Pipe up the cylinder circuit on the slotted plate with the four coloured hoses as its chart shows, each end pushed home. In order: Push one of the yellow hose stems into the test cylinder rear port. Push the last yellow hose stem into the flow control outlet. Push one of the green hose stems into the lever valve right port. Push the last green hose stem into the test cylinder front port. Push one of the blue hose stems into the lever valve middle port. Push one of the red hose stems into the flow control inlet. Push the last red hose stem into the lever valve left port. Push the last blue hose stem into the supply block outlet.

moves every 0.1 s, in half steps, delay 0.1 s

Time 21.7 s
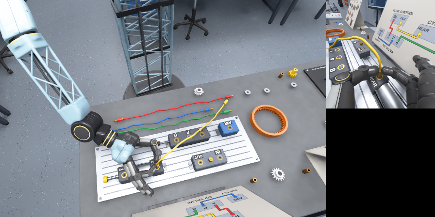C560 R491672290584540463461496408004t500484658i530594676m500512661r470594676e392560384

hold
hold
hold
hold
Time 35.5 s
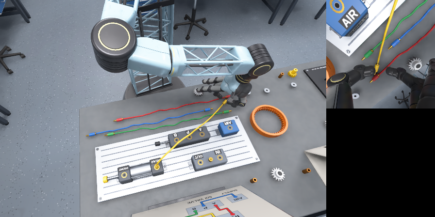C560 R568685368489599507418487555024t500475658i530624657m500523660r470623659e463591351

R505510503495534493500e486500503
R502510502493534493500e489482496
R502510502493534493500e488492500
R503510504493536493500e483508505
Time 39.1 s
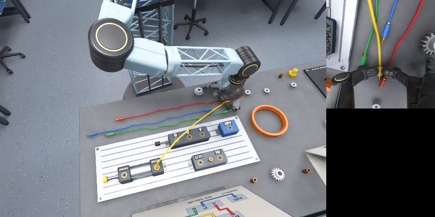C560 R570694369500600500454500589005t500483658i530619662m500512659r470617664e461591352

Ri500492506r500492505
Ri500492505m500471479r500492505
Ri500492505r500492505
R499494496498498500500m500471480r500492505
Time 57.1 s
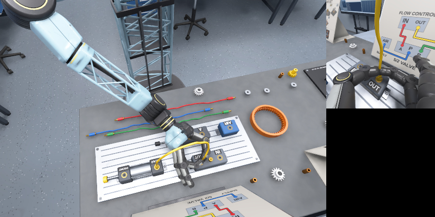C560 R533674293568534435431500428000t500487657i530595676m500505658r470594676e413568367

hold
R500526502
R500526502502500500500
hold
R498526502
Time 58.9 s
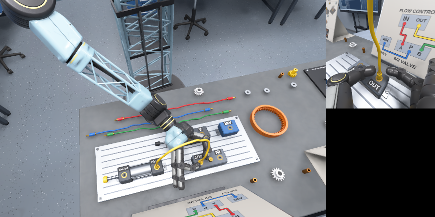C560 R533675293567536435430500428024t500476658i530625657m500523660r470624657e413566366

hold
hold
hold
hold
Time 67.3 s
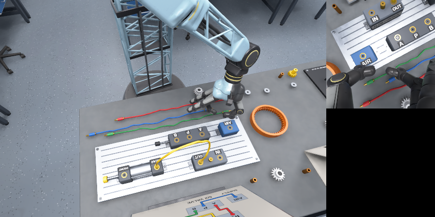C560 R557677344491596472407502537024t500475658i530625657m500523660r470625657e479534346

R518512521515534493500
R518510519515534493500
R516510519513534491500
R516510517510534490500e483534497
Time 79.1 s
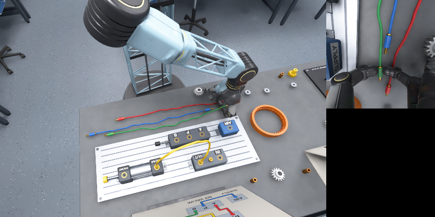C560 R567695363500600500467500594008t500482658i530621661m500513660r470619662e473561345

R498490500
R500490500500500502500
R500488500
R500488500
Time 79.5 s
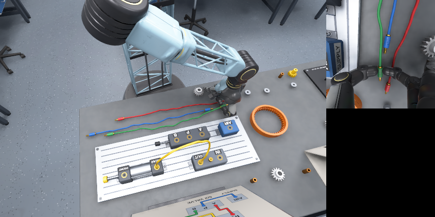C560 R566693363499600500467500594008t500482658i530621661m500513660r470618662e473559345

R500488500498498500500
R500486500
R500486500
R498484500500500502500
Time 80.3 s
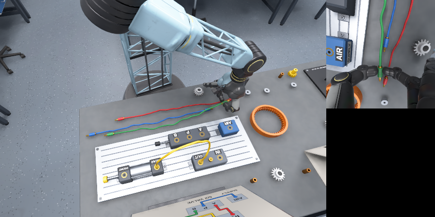C560 R565679363490599496460500592006t500483658i530620661m500512660r470618662e479545345

R481420496485478529500
R476422492483478530500t500504498i500499500m500494497r500498501
R468426492483478530500t500505498i500499501
R461430487481480528500m500493497r500497502e542434518
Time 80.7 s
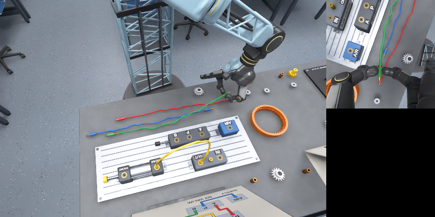C560 R561664362475595484447501585006t500483658i530620661m500512660r470618663e489531347

R452440483481480528500t500506497i500501499m500492496
R444450476479478529500m500490495r500498502
R441464467477478527500t500507497r500498502
R439476457476480525500t500507496i500498502m500489494r500497502e521470512
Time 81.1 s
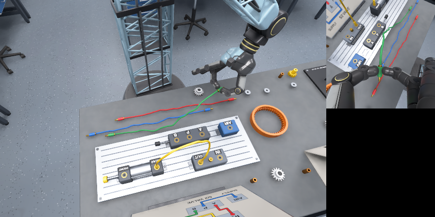C560 R551651358461586466434500575006t500483658i530618663m500513660r470615665e495518351

R445490446476480523500t500508496i500496503m500488494e522486508
R453500438476478523500m500487493e527498505
R460510432474478521500t500509495i500499501m500486492r500499501e531512500
R464518432471478520500i500498501m500485492r500498501
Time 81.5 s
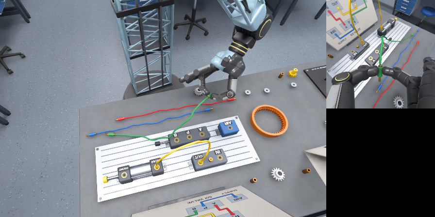C560 R538648345455569443422500562006t500484658i530614665m500512660r470612667e501514353

R460526432471478520500
R458532439471478518500t500510494i500499500m500484490r500498501
R450536444470478516500t500511494i500497502m500483490r500498501
R444538452470478514500i500495503m500483489
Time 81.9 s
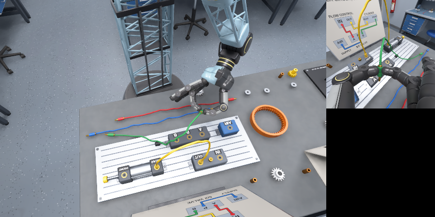C560 R530654330458550424413500549005t500484658i530613666m500512660r470610668e507522351

R436540455470478514500e516574487
R433544460470476514500t500512493i500496502m500481488r500498501e511582486
R434542466473480509500
R439536471479486506500t500513492i500498501m500480487r500498502
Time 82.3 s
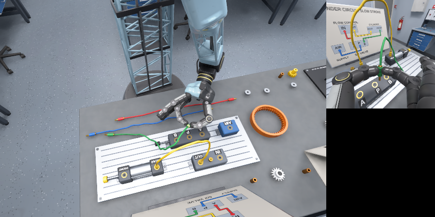C560 R518661322466531411407500536004t500484658i530608669m500512660r470608669e509534349

R455524480487492505500
R480512492i500498502m500479486r500497502
R496502499
Rt500514491i500497502m500477485r500497501
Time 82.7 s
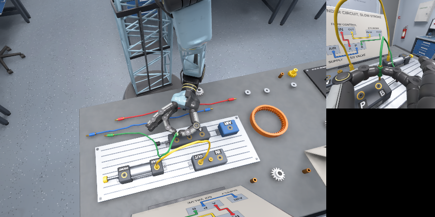C560 R509666317471521406404500529005t500484658i530606670m500512660r470606671e509543348

hold
Rt500515490i500498501m500476484r500498501
Ri500498501m500476483
hold
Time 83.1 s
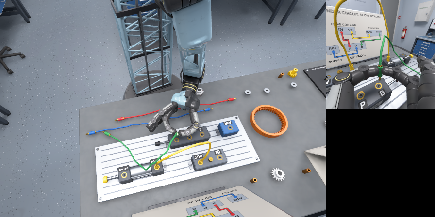C560 R509666317471521407404500529004t500484658i530603672m500512660r470603672e509543348

Rt500516489i500497501m500474482r500498501
hold
Rt500517489i500498501m500473481r500497501
hold
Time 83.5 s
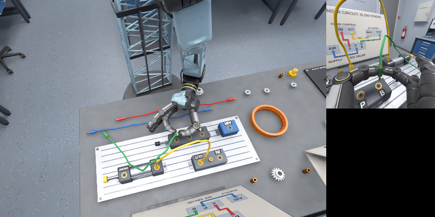C560 R509666317471521407404500529004t500484658i530600674m500512660r470601673e509543348

R500502500t500518488i500498501m500472480r500498501
R500506500
R500510500t500519487i500497501m500471478r500498502
R500510500
R500510500i500498501m500470477r500497502
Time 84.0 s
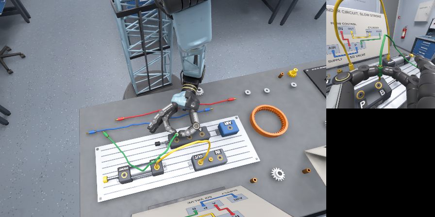C560 R509667317471521407404500530004t500484658i530598675m500512661r470598674e509544348

R500512500
R502512500
R502510500
R500510500i500499501r500499500
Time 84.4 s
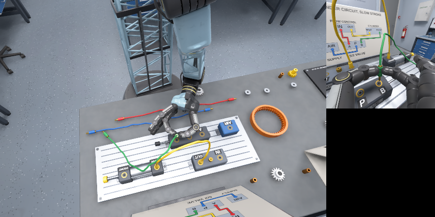C560 R509670317471521407404500530004t500484658i530596675m500512661r470596676e509547347

R500512500
R500512500
R500512500
R500510500
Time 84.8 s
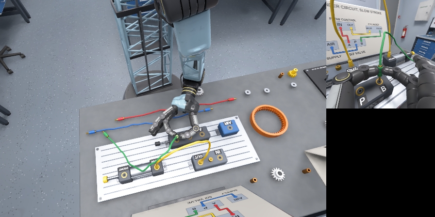C560 R510672317471521407404500530004t500484658i530595676m500512661r470595676e509549347

R500508498
R499508494
R499508494
R499508494
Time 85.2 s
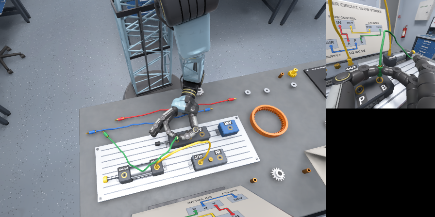C560 R510674316471521407404500530004t500484658i530595676m500512661r470595676e509551347

R499506496
R497508496
R498508498
R500510500
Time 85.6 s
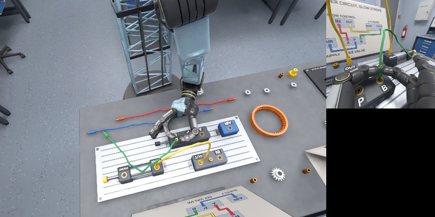C560 R509676315471521407404500530004t500484658i530595676m500512660r470595676e509552347

R500500500
hold
hold
R500500500
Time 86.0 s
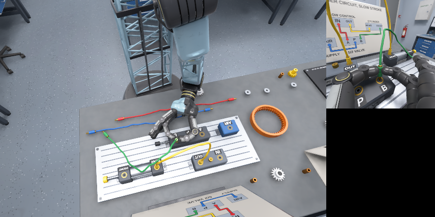C560 R509676315471521407404500529004t500484658i530595676m500512660r470595676e509552347

hold
hold
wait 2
R500504500
R500508500
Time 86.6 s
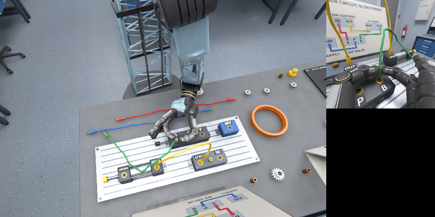C560 R509676315471521407404500530004t500484658i530595676m500512660r470595676e509553347

R501510504
R503510507
R504508511500498500500
R504506511
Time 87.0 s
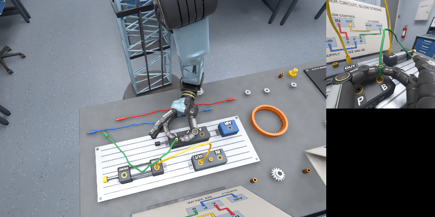C560 R509676316471520406404500529004t500485658i530595676m500512660r470595676e509553347

R504506511
R505504513
hold
R504506509
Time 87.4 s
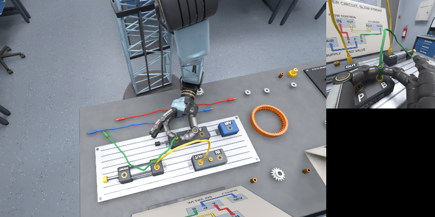C560 R510676317472520406404500529004t500485658i530595676m500512661r470595676e510554347

hold
hold
hold
hold
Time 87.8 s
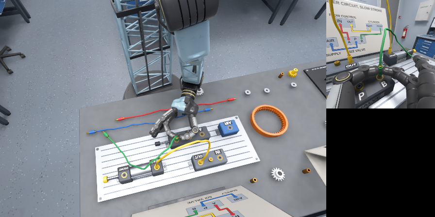C560 R510676317472520406404500529004t500485659i530595676m500512661r470595676e510554347

R503506507
R503512507
R503514507
R503512507
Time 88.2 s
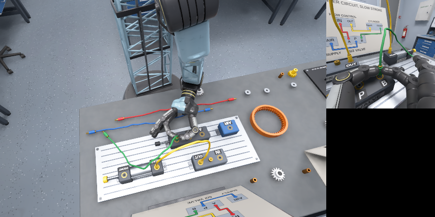C560 R510677317472520406404500529004t500485658i530595676m500512661r470595676e510555347

R503512507
R503516507
R503516507
R502514508
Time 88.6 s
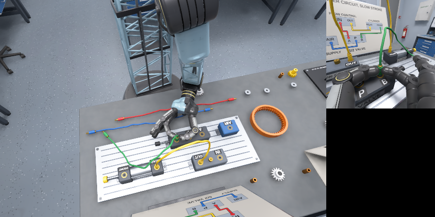C560 R510678318472519406404500529004t500485658i530595676m500512661r470595676e511556347

R502514508
R503516507
R503514507
R503514507
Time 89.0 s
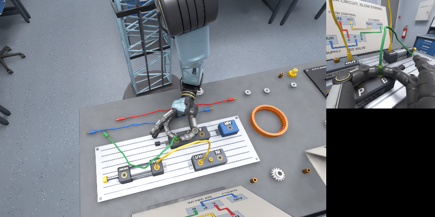C560 R510679318472519406404500529004t500485659i530595676m500512661r470595676e511557347

R503516507
hold
R503518507
hold
hold
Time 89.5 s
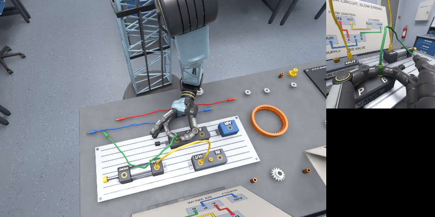C560 R510680318472519406404500529004t500485659i530595676m500512661r470595676e511558347

hold
R500502502502500500500
hold
R500500502
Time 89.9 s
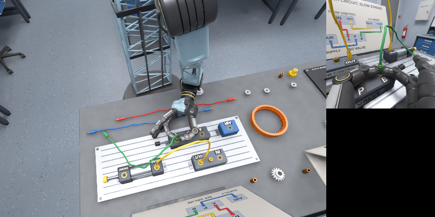C560 R510680318472520406404500529004t500485659i530595676m500512661r470595676e510558347

R500498500
hold
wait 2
R500496500
hold
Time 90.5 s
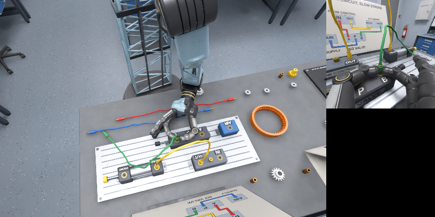C560 R510680318472520406404500529004t500485659i530595676m500512661r470595676e510557347

R500494500
hold
hold
hold
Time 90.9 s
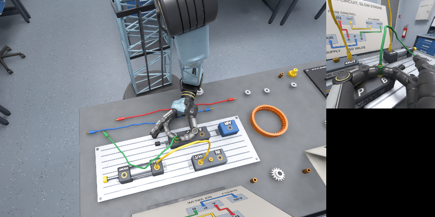C560 R510680318472520406404500529004t500485659i530595676m500512661r470595676e510557347

R500502502
R500508502
R500510502
R500508502t500515490m500476483
R500504502t500505497m500491495
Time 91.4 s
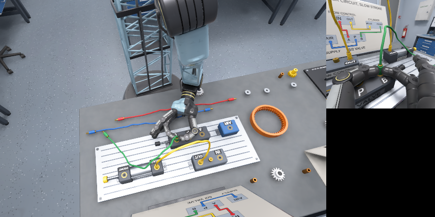C560 R510680318472519406404500529004t500485658i530595676m500512661r470595676e510558347

R500500502t500499500m500499500
Rm500501500
Rt500499500
Rt500499500m500501500
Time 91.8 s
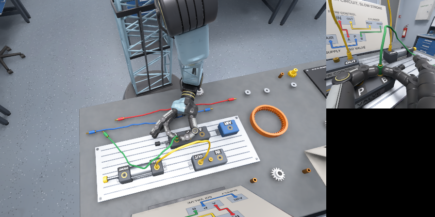C560 R510680318472520406404500529007t500483659i530595676m500513662r470595676e510557347

R500500502t500497500m500503500
R502498512t500493499i500510495m500507499r500510495
R506494521t500490499i500517491m500510498r500517491
R507488527t500494499i500517490m500507499r500517490
R508482529i500515490r500516489
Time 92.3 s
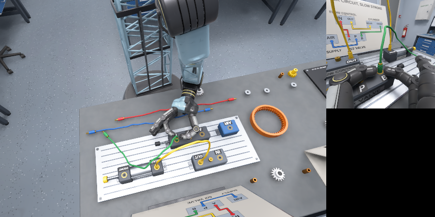C560 R511679321472520406404500529021t500476658i530607670m500521660r470607670e511557348

R507474523i500512491r500514489
R505470515500500500500i500511491r500511492e545464512
R502480508r500507495e549468513
Rt500501501
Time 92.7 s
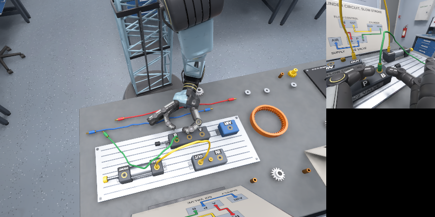C560 R512673325472521406404500528025t500475657i530622660m500523660r470623658e518551349

Ri500504497
hold
R498498502502500500500i500502498r500501499
R483494520508502498500i500501499r500502498
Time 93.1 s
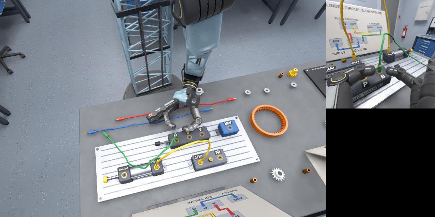C560 R512673325472521406404500529024t500475658i530624657m500523660r470623659e518551349

R464488536513504495500
R449486542523504491500
R441486540531504490500
R435488533535500489500
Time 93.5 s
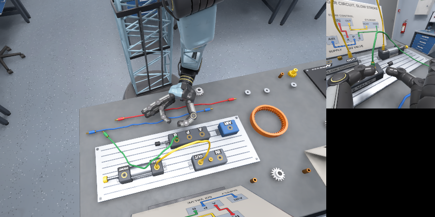C560 R504671333471534410405501531024t500475658i530625657m500523660r470623659e508541348

R430492528537496489500
R427494520537494489500
R427498512537490489500
R428502506537486489500
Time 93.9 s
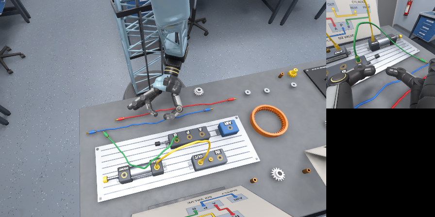C560 R489670339477557421404501528024t500476658i530625657m500523660r470623659e489522349

R429504500535484491500
R432504495533482494500
R435506492533478494500
R439508489531476494500
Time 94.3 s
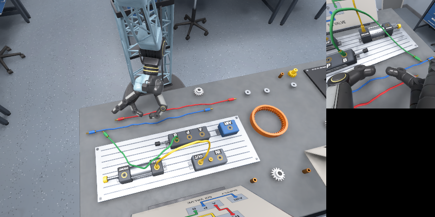C560 R475672339490576435401501517024t500476658i530625657m500523660r470623659e470506355

R440510487532476496500
R444510484530474498500
R446510484529472501500
R448512484527472501500
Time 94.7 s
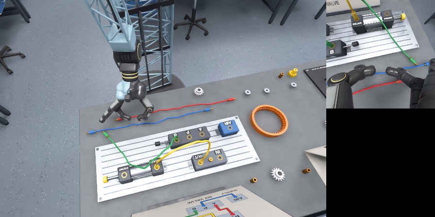C560 R465674337501587450400502501024t500476658i530625657m500523660r470623659e459499361

R452512483527472501500
R456512482525472503500
R458512482523470504500
R460514481524470506500
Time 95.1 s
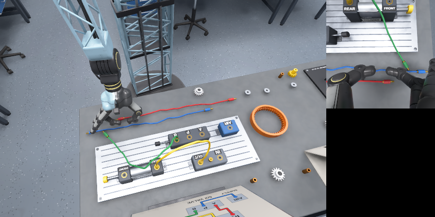C560 R453677334508595470402502478024t500476658i530625657m500523660r470623659e443497367

R460514481522470506500
R466514480520470506500
R466514480520470508500
R466516480518468511500
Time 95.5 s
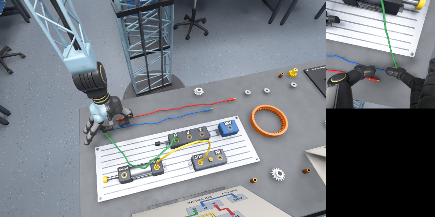C560 R446680331509598485409502459024t500476658i530625657m500523660r470623659e434500369

R466518480516470509500e469534498
R466518480514474508500e471536497
R464518483510480508500e481532496
R479512488505488505500e493518495
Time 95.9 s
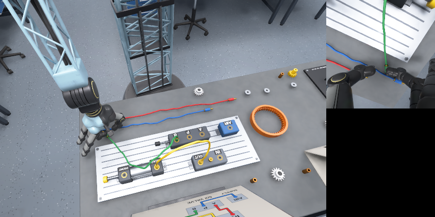C560 R438684327504600499420503441024t500476658i530625657m500523660r470623659e427507369

hold
hold
hold
hold
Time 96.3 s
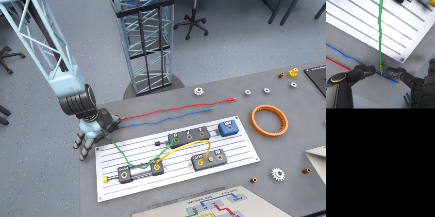C560 R435685326502600502423503436024t500476658i530625657m500523660r470623659e426509368

hold
R500504500
R498510500
R496512501500502500500
